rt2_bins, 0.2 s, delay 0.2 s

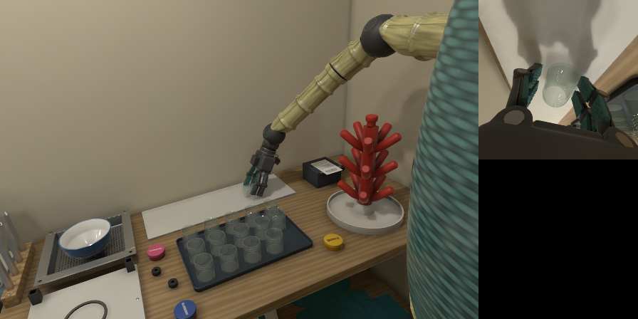R 877 -302 42, 18 40 -90, -92 40 0, 66. Camera 72 430 673, 70 -58 -42, -67 -74 -9

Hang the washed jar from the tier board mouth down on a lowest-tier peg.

0 128 128 128 129 128 128 105
